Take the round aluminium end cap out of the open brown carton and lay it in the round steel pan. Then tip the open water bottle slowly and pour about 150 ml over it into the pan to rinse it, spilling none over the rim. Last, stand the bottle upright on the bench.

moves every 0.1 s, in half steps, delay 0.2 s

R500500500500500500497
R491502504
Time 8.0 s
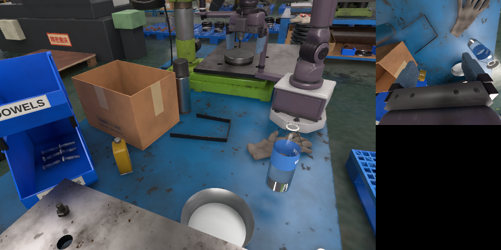C535 R548559439500600500579500438094e616497467

R475508506499500502494
R458514512496498502500
R440518517496498502492
R423524523495498504500
R409528526494498506492
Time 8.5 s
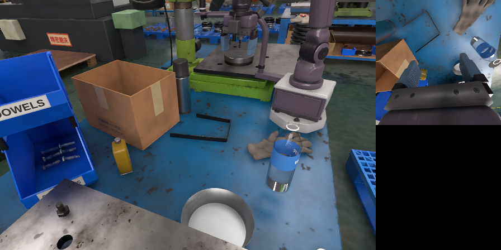C535 R541561441499600498579500439077e613497466

R403528528492498505500
R402530527492498505492
R401530528494498506500
R401530528494496506492
R402530527493496507500
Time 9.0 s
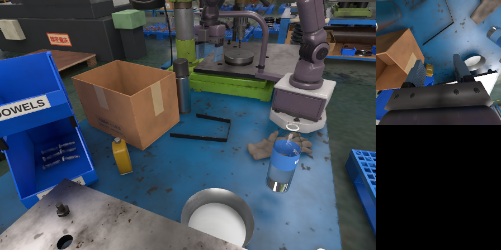C535 R513569449495600492580499441061e589505462

R402530527493498507493
R403530528494498506500
R406530527494498506500
R416530522495498504500
R432532519496498502500
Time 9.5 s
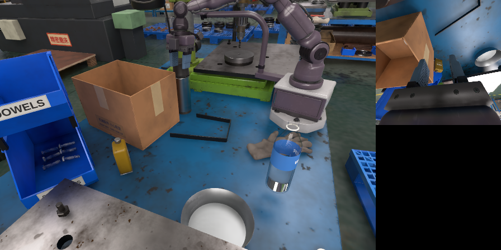C535 R489577456491599487582500443046e571518464

R449528514
R468520511499500502497
R482512506499500502497
hold
hold
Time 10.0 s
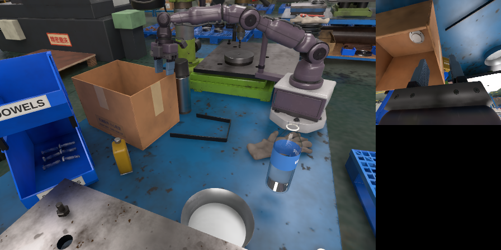C535 R475584460490598484583499444043e555540468

R498502499
R498510499
R498522496500500500494
R497536493
R495548492500500500496
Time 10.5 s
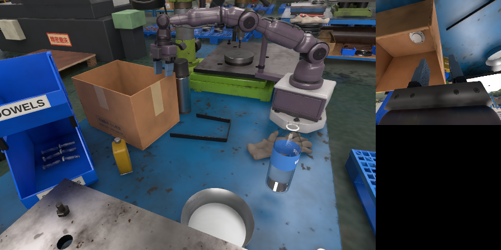C535 R474586460489598484582500443037e555540468

R493552493
R493550493500500500497
R494542494
R496532495
R498518496
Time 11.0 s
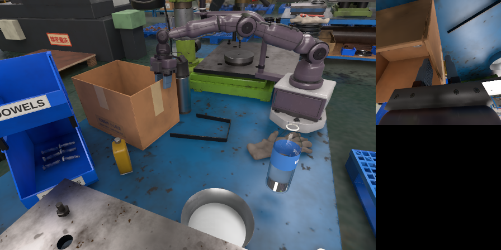C535 R473599458490598484582500443030e553545467

hold
hold
R500500500500500500470
hold
hold
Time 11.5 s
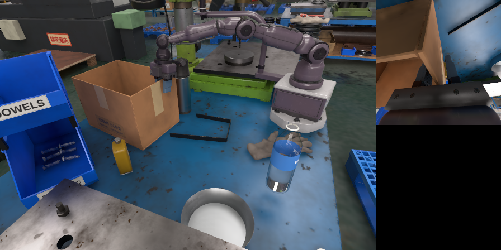C535 R472602457490598484583500443018e552546466

hold
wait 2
R500488500
R500474500
R500460500
R497454501
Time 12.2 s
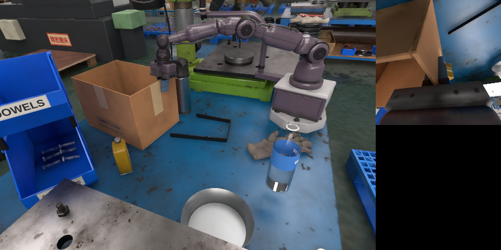C535 R473600457490598484582499443004e552547466

R494452501
R494462501
R494478501
hold
hold
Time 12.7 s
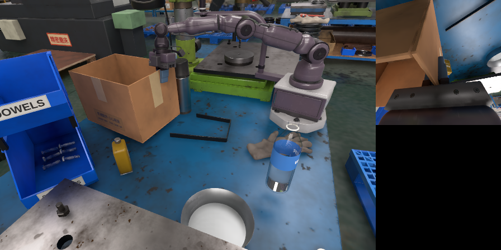C535 R473590457491598484582498443004e552546467

R496498500501500506500
R496498500503500507500
hold
R497496501501500506500
hold
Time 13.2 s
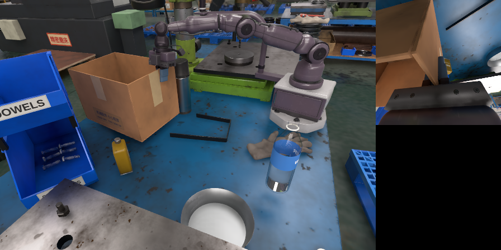C535 R473590457490598484582499443004e553545467

hold
hold
hold
R493496500
hold
hold
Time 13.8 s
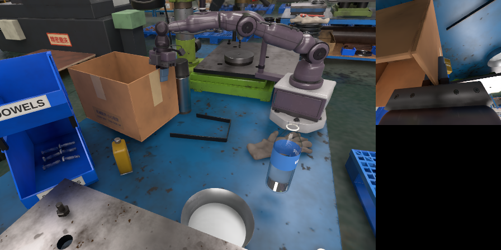C535 R473590458490598484582499443004e553544467

hold
R504496498501496506500
R518496494501494506500
R532496489502490504500
R545496488502486501500
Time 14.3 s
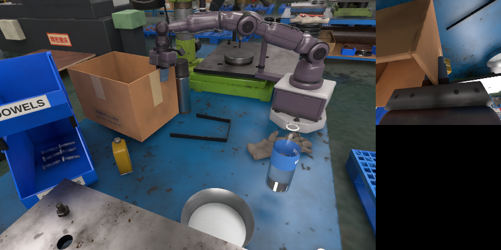C535 R474590457489598484584500445004e555540466

R556496485501480503500
R566498484501478503500
R574498482502478504500
R580498484502478501500
R586496487502480501500
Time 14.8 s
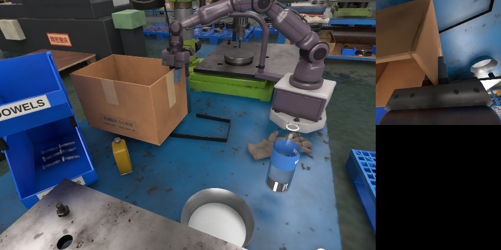C535 R489590453492598482591500460004e564525465

R590498492501480503500
R594498496501482503500
R594496499500486500500
R592496503502488501500
R593498505501490503500
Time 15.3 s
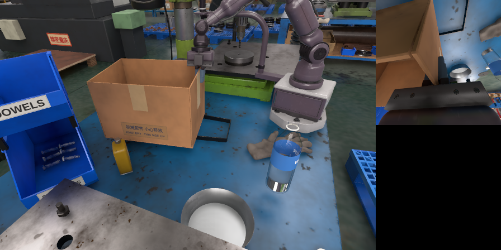C535 R513590450495598482597501478004e581510466

R592498507499490502500
R588498509499492502500
R579498509501492503500
R569498507501494503500
R551508505499496502500
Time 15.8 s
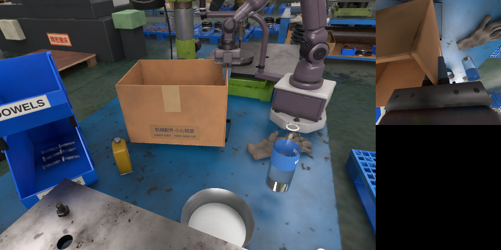C535 R538590452497598482599501487004e599500468

R530520504
R513524501
R503522499498498499526
R498512499
hold
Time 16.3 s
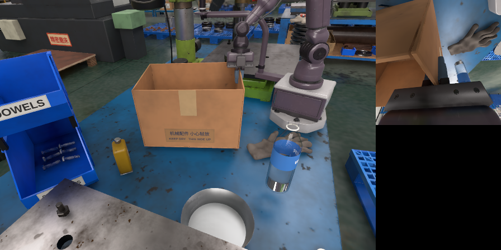C535 R548595453499598482600499491011e606499468

hold
hold
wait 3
R503502499
hold
hold
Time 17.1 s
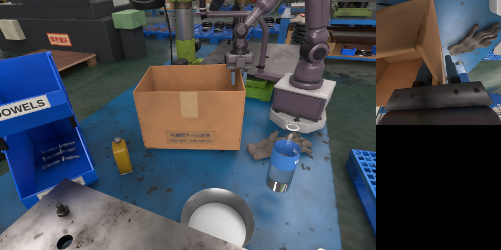C535 R548596453499598481600500491030e605499468

hold
R501484506
R502464508
R500444512
R497430512500500500504
R488426509500492500500
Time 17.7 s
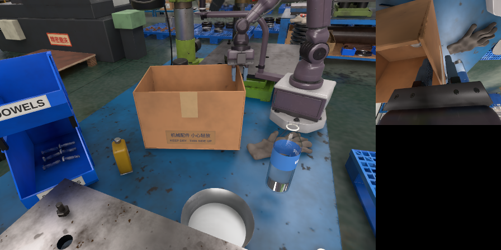C535 R549589454499598481600500491030e611498469

R477434503502482501508
R464462494502472501500
R454488483502466501507
R449500480502462501500
R449500480502462501507
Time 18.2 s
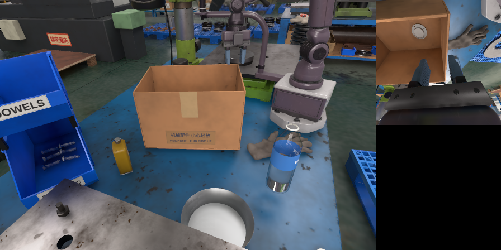C535 R542575455501598482600500506049e613497469

R449500480500464500500
R449502480502464501507
R450506481502464501500
R452510482502464501507
R454518483501464503500
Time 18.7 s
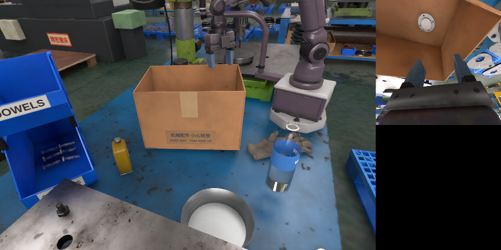C535 R527576449507599485590500544063e594503467

R457530483501464503503
R463556487502464501500
R473580490502468501500
R484596495501474503500
R494604499501480503500
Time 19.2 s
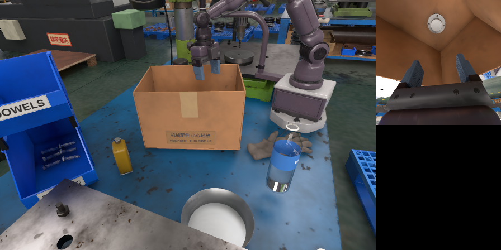C535 R517585445510599489572500569073e582509466

R501606503500482500500
R502604501500484500500
R502592501502486501500
R500574500502488501500
R500552500500492500500
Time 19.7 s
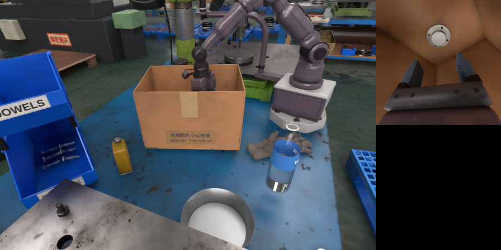C535 R516614445512599492558500581073e570519465

R500532500499494502500
R499514502
R500504500
hold
hold
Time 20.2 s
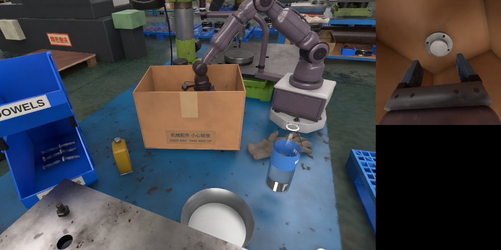C535 R516624445511599492553500585073e564525465

hold
R501504498498500496500
R504510498496500491500
R506518499492500486500
R509524496488500481500
R510530495486500477500
R510532495484500476500
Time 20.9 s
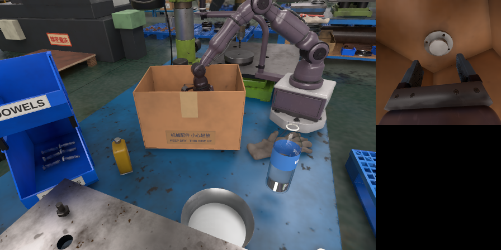C535 R517627445519597488553500585073e561530467

R509532496484500476500
R510528495486500480500
R509528496491500485500
R504526498493500489500
R501524498
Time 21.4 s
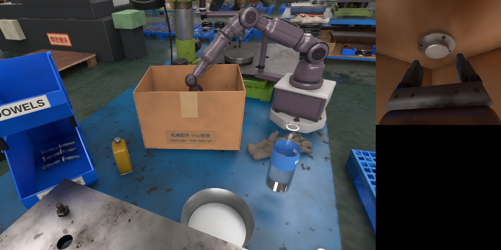C535 R520634443538590476553500585073e555540471

R500520500
R500512500
hold
hold
R500500500500500500469
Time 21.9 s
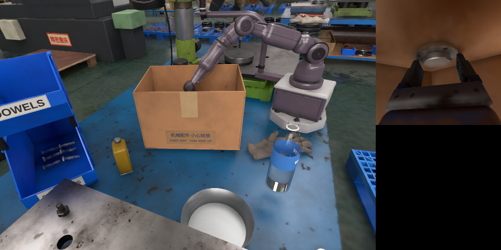C535 R520640443542587473553500585073e552546472

hold
hold
hold
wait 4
R506486499
R510466495
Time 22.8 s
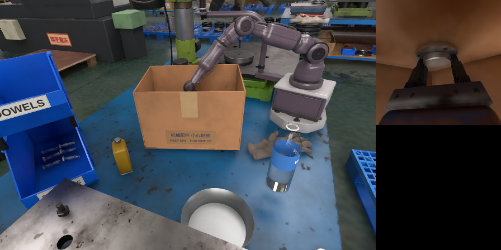C535 R520640443542587474553500585052e552546472

R510442492500504500500
R510424492500508500500
R509408494500510500500e537432490
R508398495500512500500e542430486
R506392494498514499500e546434493
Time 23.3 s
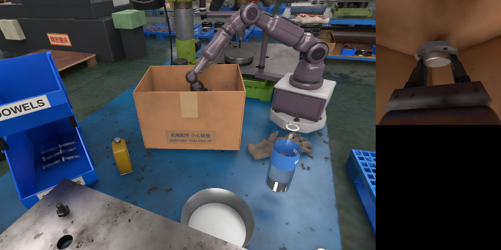C535 R523626441541587472557500582052e557537472

R506392494499514497500
R507392493501514498500e550446488
R507392493500514500500e551450486
R507392493500514500500
R506396487500516500500
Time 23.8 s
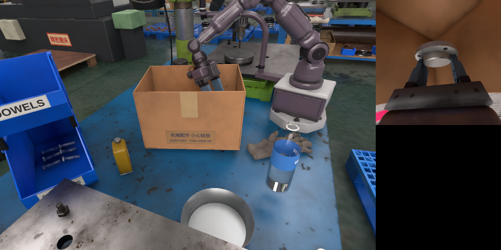C535 R525594440536587466568500573052e572516469

R503406464498522499500
R500422439498528499500
R498452415500532500500
R494480398500534500500
R493496393500534500500
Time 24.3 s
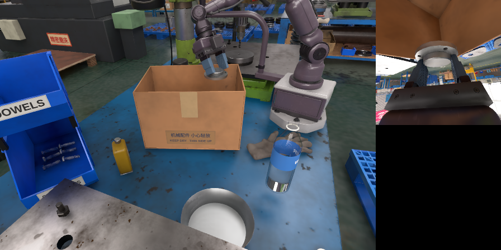C535 R525571427528587459583500556052e582509465

R493502393500534500500
R492502390500536500500
R492504390500536500500
R491504392499534502500
R492504394499534502500
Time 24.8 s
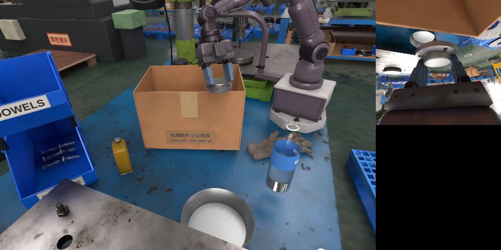C535 R524571400515587453596499529052e582510457

R492506394500536500500
R490508393500534500500
R491522396499530502500
R493542404499528502500
R495564420500520500500
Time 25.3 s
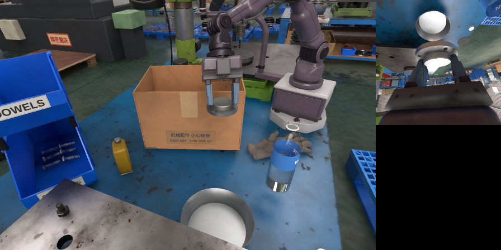C535 R522573371500587450600499498052e580516443

R495582436500512500500
R494594452499506502500
R495602462
R498604466
R497604467
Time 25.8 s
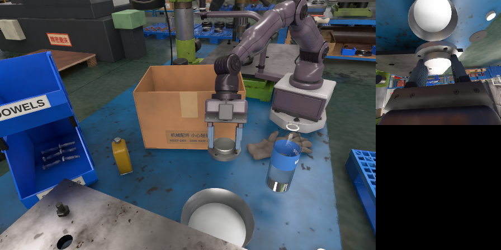C535 R521596351493586450599500485052e575533426

R497602467
R498598468
R500584474
R498570480
R498548485
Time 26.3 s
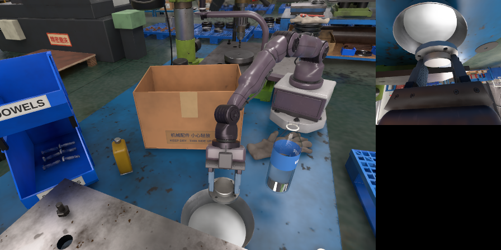C535 R520622342493586450599500485052e571554418

R498530492
R499514497
hold
hold
hold
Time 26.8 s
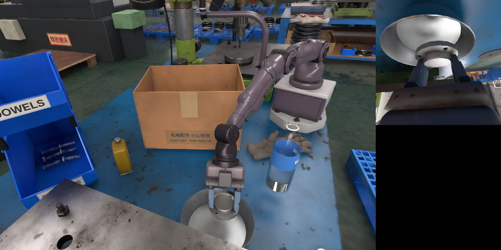C535 R520630340492586450599500485052e571562416

hold
hold
R498498499
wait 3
R500514500
R500530500
R500544500
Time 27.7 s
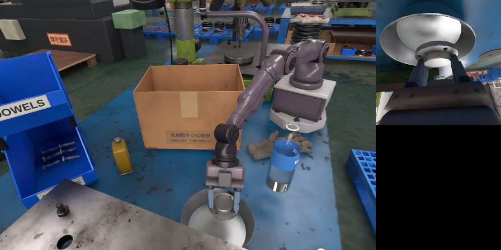C535 R520630340492586450599500485052e571562416

R500550500
R500544500
R500532500
R500522500
R500518500500500500514
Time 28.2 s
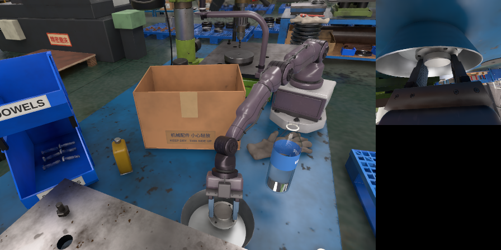C535 R520641340493586450599500485052e571572415

hold
hold
hold
hold
hold
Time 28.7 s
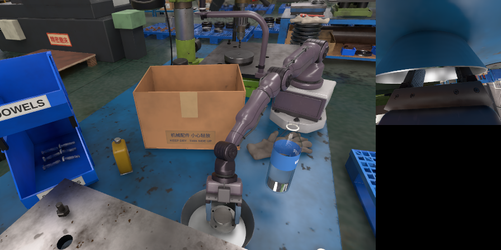C535 R520645340492586450599500485066e571576415

R499486502
R499466502
R501444503
R503430507503500499497
R505420519
R507416535503500499497
R512414550506500499500
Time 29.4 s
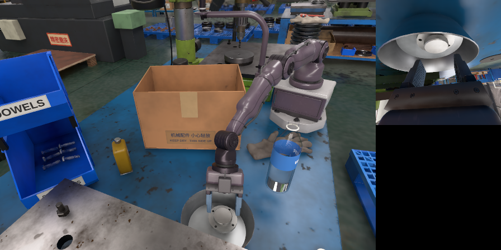C535 R520632341493587451599500485063e571559417

R517414557507498500496
R515414561507498500500
R516414562508498498497
R515414563508498498500
R515414563507498500496
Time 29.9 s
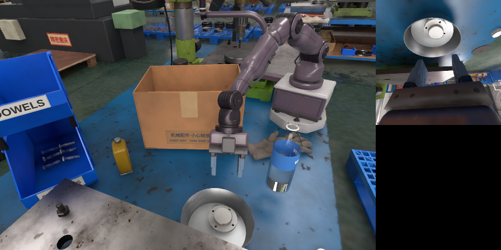C535 R523610353493589454599501485056e574536425

R515414563506498499500
R515414563507498497497
R517420569508498498500
R518428577510498499500
R522442586508498498500
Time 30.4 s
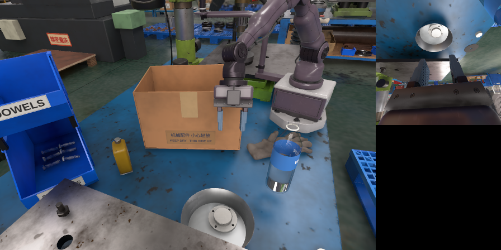C535 R528585372494592460599500487046e585514440

R521458595508498498500
R524478602508498498500
R525492605508498498500
R524498606508498498500
R526500607508498498500
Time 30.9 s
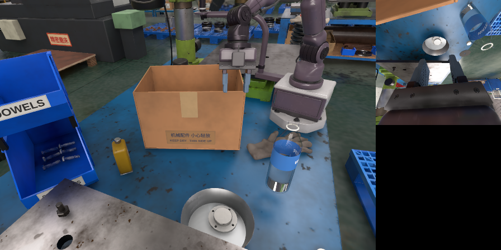C535 R535573398496594467599500488046e597503455

R526502607508498498500
R526504607510498499500
R526504607510498499500
R524502606508498498500
R525502605508498498500
